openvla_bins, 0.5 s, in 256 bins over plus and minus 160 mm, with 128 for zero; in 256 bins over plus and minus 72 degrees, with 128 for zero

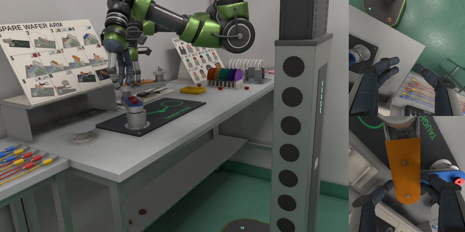R -168 -141 1329, 6 95 30, 35 26 -90, 51, tips 0 -35 145, 12 34 146, -12 33 146. L -151 -96 915, 6 95 31, -22 31 -92, 31, tips 0 25 145, 12 -24 146, -12 -24 146. Base. Camera 403, -6 -95 -30

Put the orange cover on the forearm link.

127 130 129 128 130 128 73 128 128 128 128 128 128 128 128 128 128 128 128 128 128 128 63 128 128 128 128 128 128 128 128 128 128 128 128
